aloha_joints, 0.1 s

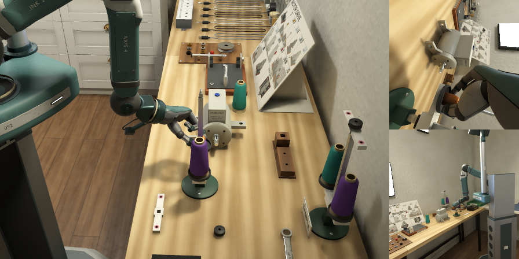R joints -50 52 132 -64 -61, 390 358 122, 75 7 -66, -7 100 3, 14, tips 15 27 125, 15 68 125, 6 45 62. Torso joints 762. Base. Camera 914 -401 848, -46 65 -60, 81 58 0
[-0.871, 0.910, 2.310, -1.117, -1.059, 0.15, 0.015, 0.027, 0.125, 0.015, 0.068, 0.125, 0.006, 0.045, 0.062, 0.762, 0.000, 0.000, 0.000]

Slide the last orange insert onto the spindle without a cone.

[-0.871, 0.910, 2.310, -1.117, -1.059, 0.23, 0.015, 0.021, 0.125, 0.015, 0.073, 0.125, 0.006, 0.043, 0.070, 0.762, 0.000, 0.000, 0.000]
